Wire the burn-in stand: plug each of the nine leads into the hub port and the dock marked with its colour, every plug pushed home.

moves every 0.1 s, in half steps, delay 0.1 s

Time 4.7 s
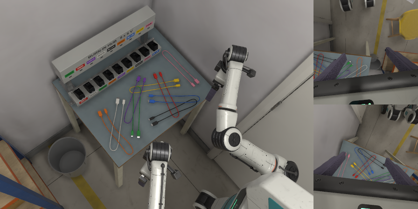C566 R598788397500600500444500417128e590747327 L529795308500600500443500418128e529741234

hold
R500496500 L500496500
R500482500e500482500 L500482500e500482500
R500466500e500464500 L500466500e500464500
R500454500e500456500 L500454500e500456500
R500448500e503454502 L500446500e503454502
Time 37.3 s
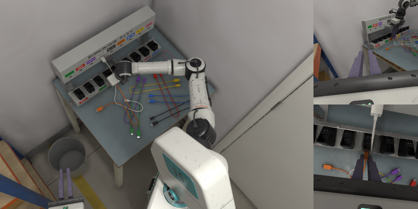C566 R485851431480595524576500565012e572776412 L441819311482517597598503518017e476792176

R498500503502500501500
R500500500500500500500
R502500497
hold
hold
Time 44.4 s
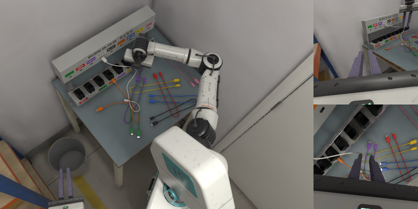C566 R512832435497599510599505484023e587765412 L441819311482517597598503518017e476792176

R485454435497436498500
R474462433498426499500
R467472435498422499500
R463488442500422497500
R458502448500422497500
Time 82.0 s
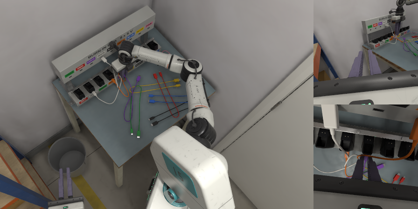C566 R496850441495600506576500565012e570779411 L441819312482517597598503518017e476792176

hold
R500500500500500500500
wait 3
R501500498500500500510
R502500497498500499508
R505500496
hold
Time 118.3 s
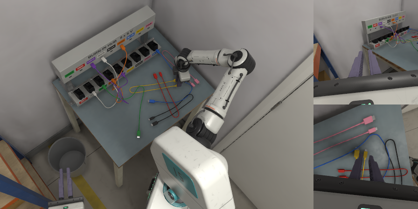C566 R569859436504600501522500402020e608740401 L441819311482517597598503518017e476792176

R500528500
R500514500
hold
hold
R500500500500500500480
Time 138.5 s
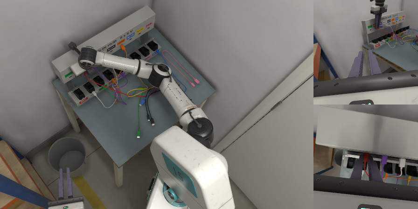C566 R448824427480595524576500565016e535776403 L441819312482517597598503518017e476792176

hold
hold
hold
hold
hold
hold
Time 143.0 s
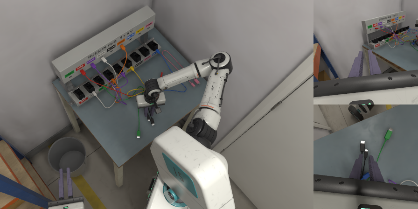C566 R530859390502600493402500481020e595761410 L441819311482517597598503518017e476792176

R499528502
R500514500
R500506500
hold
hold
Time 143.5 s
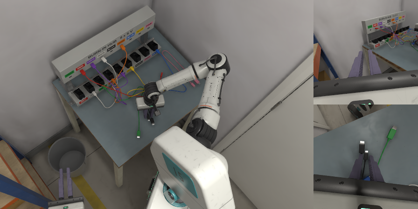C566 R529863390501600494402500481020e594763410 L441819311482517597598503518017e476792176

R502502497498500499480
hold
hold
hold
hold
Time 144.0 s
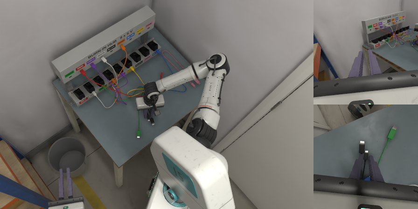C566 R529863390502600493402501480012e594763410 L441819311482517597598503518017e476792176

hold
hold
hold
R500498497
R501490498
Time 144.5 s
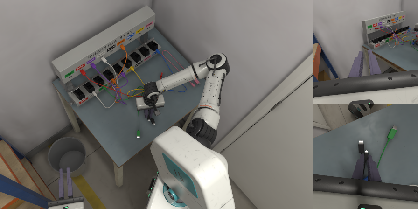C566 R530863390502600493402501480012e594763410 L441819311482517597598503518017e476792176

R499476502499502502500
R500464507500508500500
R499468519500522500500
R498480533500538500500
R500488549500558500500
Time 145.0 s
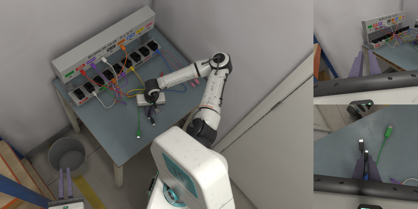C566 R529857393501600493400500492012e597758409 L441819311482517597598503518017e476792176

R499488560500572500500
R499486568502578501500
R497482569502578501500
R497480569502578501500
R499480568501580498500
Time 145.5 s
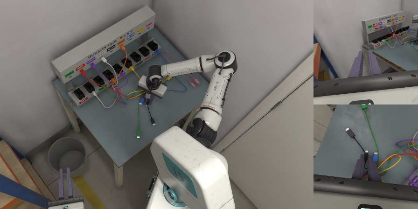C566 R529853410496600494418500558012e600753408 L441819311482517597598503518017e476792176

R500482569501580498500
R500482569502578501500e503506500
R499480568502578501500
R500480566502580501500
R500484566501580498500
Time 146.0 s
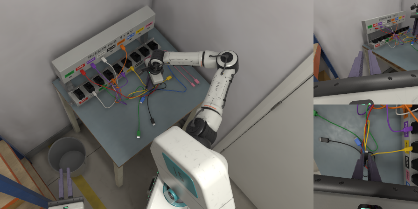C566 R529847429493600499481500598012e600754407 L441819311482517597598503518017e476792176

R499486568501580498500
R499490568500580500500
R499494568502578501500
R496500564502572501500
R497502559503564500500
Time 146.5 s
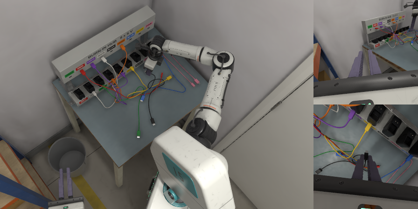C566 R529844447494600503553500585012e595759410 L441819311482517597598503518017e476792176

R492508549501546498500
R486514537501528498500
R482518529
R481518526502502501500
R486514517502500501500
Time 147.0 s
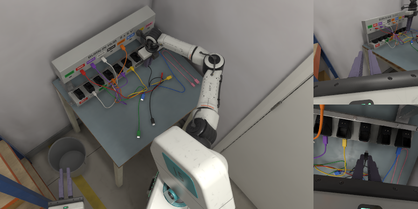C566 R525848458496600505576500565012e587767411 L441819311482517597598503518017e476792176

R490508510
R492504501
R492502494
R490500490
R490500490
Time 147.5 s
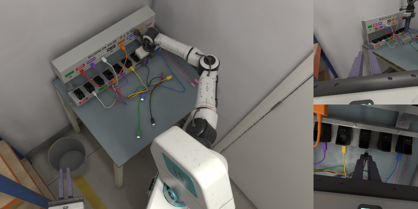C566 R523849459496600506576500565012e585769412 L441819311482517597598503518017e476792176

R490500493
R493500495
hold
hold
hold
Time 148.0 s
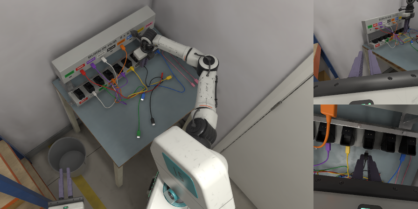C566 R521849458496600506576500565012e585769412 L441819311482517597598503518017e476792176

R498500503
R494502508
R491500509
R493500510
R490500510503500502500
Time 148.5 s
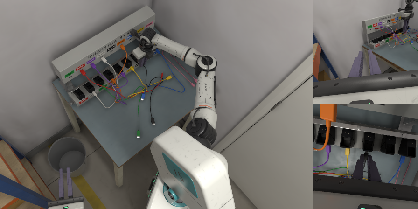C566 R520850459496600505576500565012e582771412 L441819311482517597598503518017e476792176

R489500512
R487498515504500505500
R484498518
R483498520
R484498518507500505500
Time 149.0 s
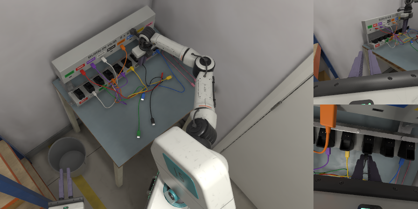C566 R519850460496600505576500565012e580772412 L441819311482517597598504518017e476792176

R483500520
hold
hold
R489500512505500506500
R495500507504500505500
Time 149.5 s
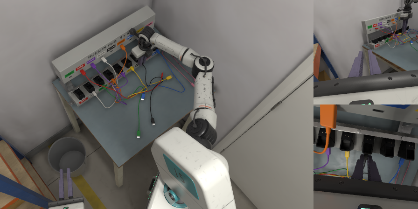C566 R519850460496600505576500565012e580772412 L441819311482517597598504518017e476792176

R500500500502500501500
R502500497
R502500497500500500500
hold
hold
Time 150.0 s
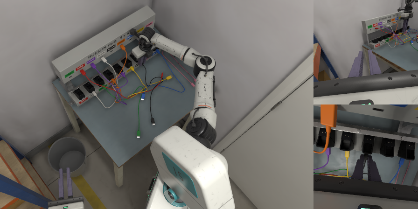C566 R519850460495600506576500565012e582771412 L441819312482517597598503518017e476792176

R502500497498500499512
hold
hold
hold
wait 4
R501498498
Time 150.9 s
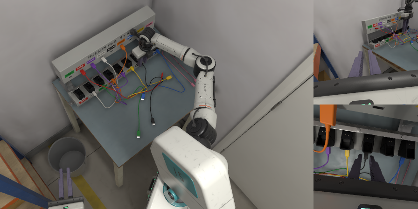C566 R519850460496600505576500565024e582771412 L441819311482517597598503518017e476792176

R502492497
R506484492
R509472487500498500500
R511470481500490500500
R510476473500476500500
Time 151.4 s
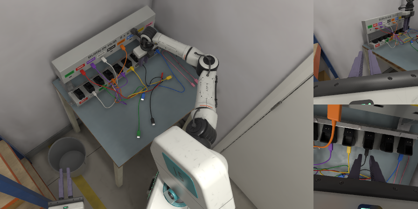C566 R521844457496600505574500567024e586768412 L441819311482517597598503518017e476792176

R507486463498456499500
R505494455498440499500
R503500448498430499500
R502500445498426499500
R502500445498424499500
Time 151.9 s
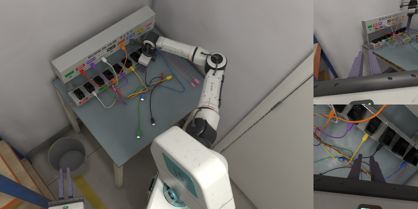C566 R522843444495600502527499596024e592762410 L441819311482517597598503518017e476792176

R502500445498424499500
R502500445497424500500
R503500448498424499500
R504500446500424500500
R502500445500424500500
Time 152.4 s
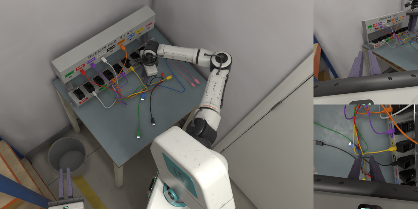C566 R523843430495600498456500590024e596758409 L441819311482517597598503518017e476792176

R502500445498424499500
R502500445498424499500
R503506448500426500500
R502514452500432500500
R502528460500444500500
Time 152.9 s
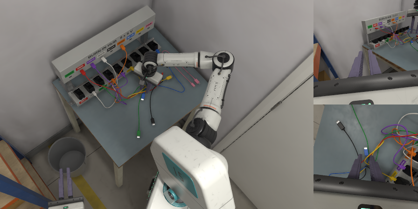C566 R524844415498600496408500540024e597757409 L441819311482517597598503518017e476792176

R501544471500462500500
R500542486500480500500
R501528496
R500514500
R500506500500500500500
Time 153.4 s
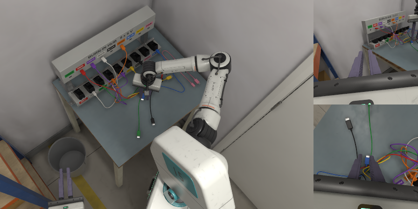C566 R524852411499600496403500522024e595760410 L441819311482517597598503518017e476792176

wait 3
R500500500
R500502500498500499500
R500508500
R500518500
R500528500
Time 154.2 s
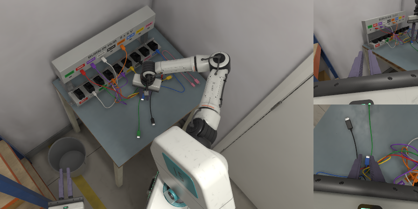C566 R524854411499600495402500522024e594761410 L441819311482517597598503518017e476792176

R500532500
R499530502
R499520504
R499508512
R498502520
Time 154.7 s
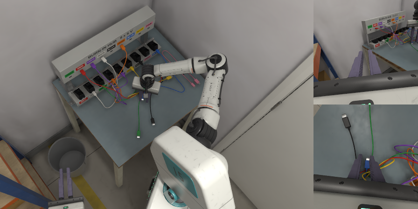C566 R524861412499600495402500522024e593764410 L441819311482517597598503518017e476792176

R498500528
R498500528
R498500523
R498500516
R499502509
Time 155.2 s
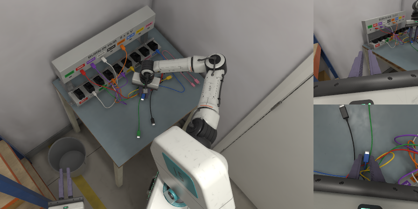C566 R523861418499600495402500522024e592765410 L441819311482517597598503518017e476792176

R500510503
R500514500
R500514500
R500510500
hold
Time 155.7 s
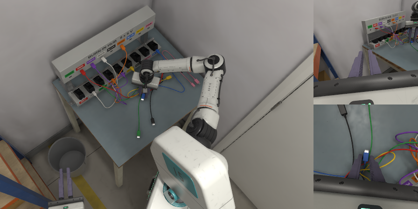C566 R523863419499600495402500522024e591766411 L441819311482517597598503518017e476792176

hold
R500502500500498500500
hold
R501502498497498500500
hold
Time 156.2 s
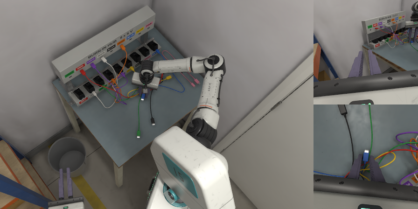C566 R523864419499600495402500521024e591766411 L441819311482517597598503518017e476792176

hold
hold
R500502500498498499476
hold
hold
hold
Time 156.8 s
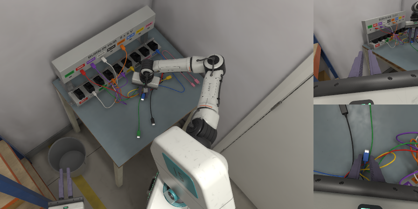C566 R523864419499600494402500520023e591766411 L441819311482517597598503518017e476792176

hold
hold
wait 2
R504498498
R504490498
R505468496500502500500
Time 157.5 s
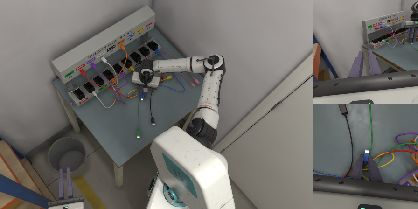C566 R523863419499600494402500520016e591765411 L441819311482517597598503518017e476792176

R507444493500504500500
R514424490500512500500
R517412493497524500500
R518408503496542502500e538458485
R515408513494560501500
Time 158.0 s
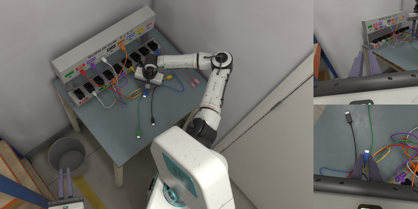C566 R526845418498600494406500533016e600754408 L441819311482517597598503518017e476792176

R510410527494570501500
R504414540496574502500
R495428548497576505500
R492444553497578505500
R489466556498578503500
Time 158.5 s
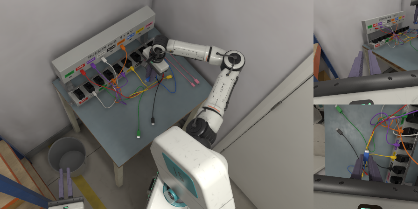C566 R527822427490599494448500586016e604749405 L441819311482517597598503518017e476792176

R487486557499576504500
R483496562501576506500
R481500565502576504500
R477502570502576504500
R473502576502576504500
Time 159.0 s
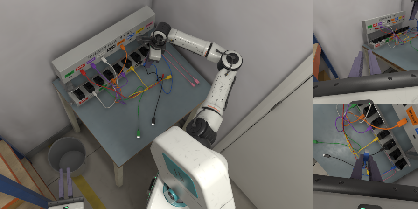C566 R523819444484599502518501598016e599754408 L441819311482517597598503518017e476792176

R470500577504574505500
R470500574505570503500
R471498565505556503500
R475500553503540502500
R479502537504522501500
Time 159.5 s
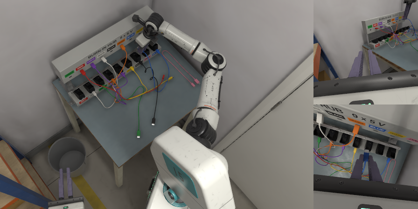C566 R516819463486598514572501570016e585766412 L441819311482517597598503518017e476792176

R483506524503508500500
R483510520
R482516522
R481518521
R482516519
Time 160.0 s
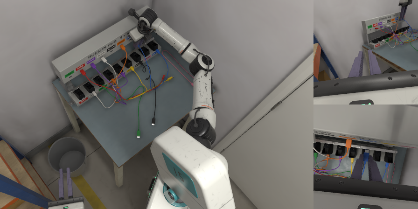C566 R511822470487598515576500565016e575770413 L441819311482517597598503518017e476792176

R489512512
R495506507
hold
R499500502
hold
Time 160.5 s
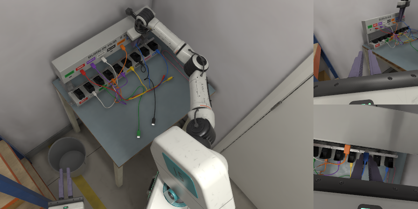C566 R508824472487598516576500565016e573771413 L441819311482517597598503518017e476792176

hold
hold
hold
R497500505
R493500510
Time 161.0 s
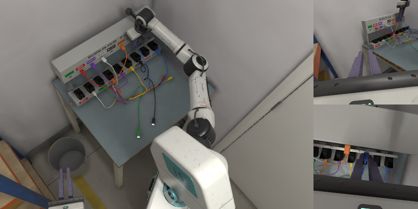C566 R508824473487598516576500565016e572771413 L441819311482517597598503518017e476792176

R492500511502500501500
R490498510
R489498512503500502500
R488498514
R486498517
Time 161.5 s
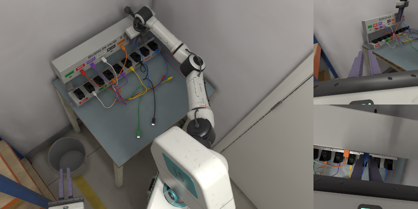C566 R507824475487598516576500565016e568772412 L441819311482517597598503518017e476792176

R484498518505502503500
R488498516
hold
hold
R493500510505500503500
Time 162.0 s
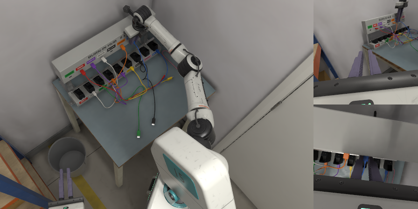C566 R506824475487598515576500564016e566772412 L441819311482517597598504518017e476792176

R497500505503500502500
R500500500
R504500498499500502500
hold
hold
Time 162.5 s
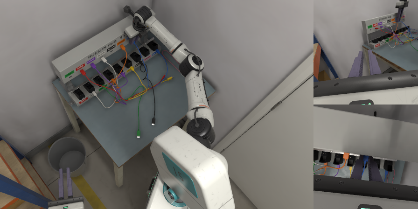C566 R506824475486598516576500565016e568772413 L441819312482517597598503518017e476792176

R502500497501500498510
R502500497501500498508
hold
hold
hold
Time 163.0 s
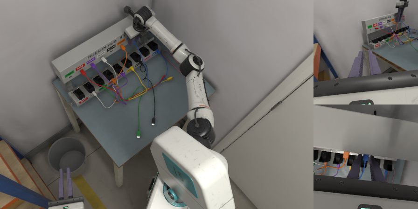C566 R506824475487598516576500565024e568772413 L441819311482517597598503518017e476792176

hold
hold
R501494498
R503488495
R508478489
R514470480500494500500
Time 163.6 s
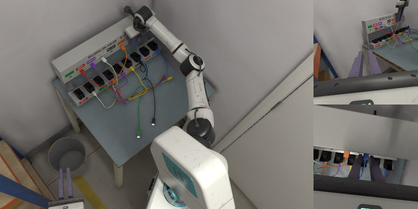C566 R507822474487598516576500565024e570771413 L441819311482517597598503518017e476792176

R520472465498480499500
R521482446497464498500
R526492425497446498500
R530496409497432498500
R532498400497426498500
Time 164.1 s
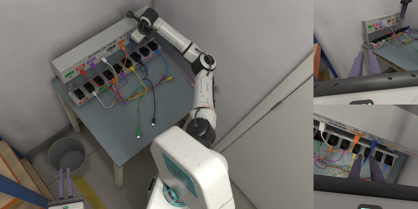C566 R513817460484598511552499586024e588764412 L441819312482517597598503518017e476792176

R531500397496422495500
R531502397496422495500
R534506397498422496500e549454479
R534516397498422496500
R533532398498422496500
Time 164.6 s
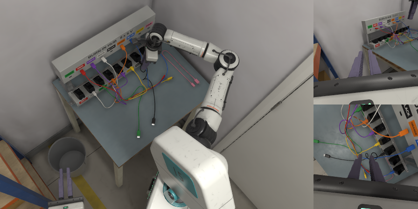C566 R522818432485599499482499598024e603750406 L441819311482517597598503518017e476792176

R533552398499420494500
R533566398501420496500
R533572398500422497500
R533574398501424498500
R531574402502426497500
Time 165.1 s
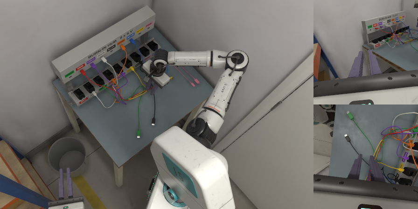C566 R531834404493599492420500560024e607745403 L441819311482517597598503518017e476792176

R528572409502432497500
R521564432501448498500
R515552454500466500500
R507534476500482500500
R501518491
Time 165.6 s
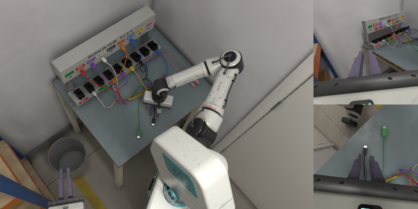C566 R537851385499600492401500514024e602750406 L441819311482517597598503518017e476792176

hold
hold
hold
hold
R500504500
R500510500502500501500
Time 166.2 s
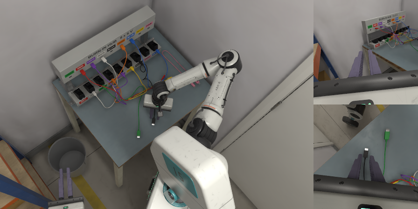C566 R537852385499600492401500513024e602750406 L441819311482517597598503518017e476792176

R500524500
R500536500
R502542501
R502540501
R500526500
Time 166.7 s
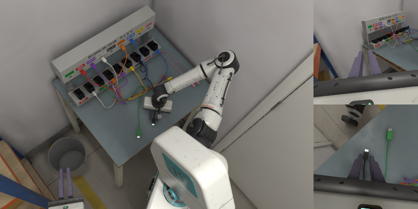C566 R537861385499600492401500513024e599755408 L441819311482517597598503518017e476792176

R500514500501498498500
R499506502
hold
hold
R501500498500500500476
hold
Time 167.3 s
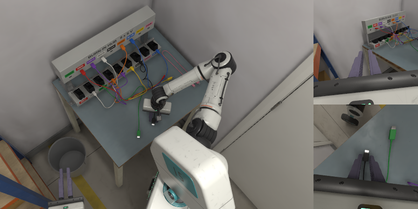C566 R537864385500600493401500512024e598757409 L441819311482517597598503518017e476792176

R500500500
hold
hold
hold
hold
